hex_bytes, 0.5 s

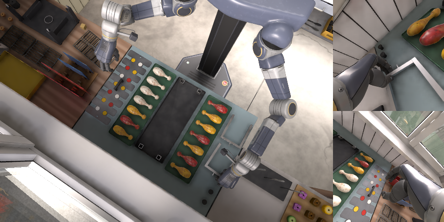R -242 861 406, 0 100 0, -52 0 -85, 38, tips 15 20 124, 24 73 125, 6 73 125, -10 40 66, -21 39 60. L 274 1121 -99, 0 100 -1, 58 1 82, 5, tips 15 -36 124, 24 -55 125, 6 -56 125, -10 -40 62, -21 -40 56. Base. Camera 1135, 0 98 22, 100 0 0

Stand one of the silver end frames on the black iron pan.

8008008008008008009B180080080080080080080080080080080080080080080080B82F69CA0D802800FFF8008008008008008008008008008027FA7D97FA8017E5800800800
